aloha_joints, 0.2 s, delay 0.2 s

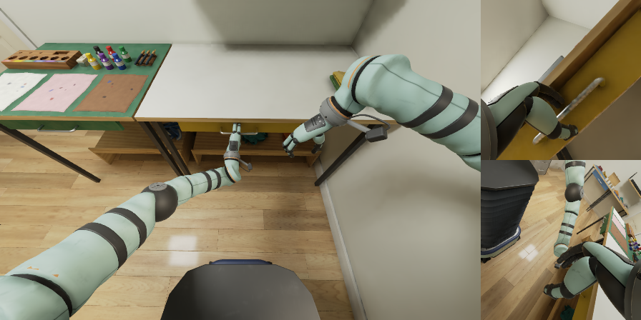R joints 72 67 -43 115 128 -96 1, 469 -168 872, 1 -20 -98, 0 98 -20, 44, tips 13 11 104, 18 68 105, 3 68 105. L joints 67 9 -82 39 -42 -80 162, 704 12 696, 93 -7 -35, -35 3 -94, 45, tips 12 -10 104, 18 -68 105, 3 -68 105. Torso joints 134. Base. Head 0 41. Camera 219 -1 1224, 54 0 -84, 0 -100 0
[1.166, 0.155, -1.436, 0.682, -0.741, -1.398, 2.830, 0.56, 0.012, -0.010, 0.104, 0.018, -0.068, 0.105, 0.003, -0.068, 0.105, 1.263, 1.176, -0.745, 2.013, 2.234, -1.670, 0.009, 0.55, 0.013, 0.011, 0.104, 0.018, 0.068, 0.105, 0.003, 0.068, 0.105, 0.134, 0.000, 0.000, 0.000, 0.001, 0.722]

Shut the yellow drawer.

[1.160, 0.171, -1.431, 0.718, -0.738, -1.407, 2.815, 0.58, 0.012, -0.008, 0.104, 0.018, -0.071, 0.105, 0.003, -0.071, 0.105, 1.264, 1.177, -0.745, 2.014, 2.234, -1.670, 0.010, 0.55, 0.013, 0.011, 0.104, 0.018, 0.068, 0.105, 0.003, 0.068, 0.105, 0.134, 0.000, 0.000, 0.000, 0.000, 0.722]
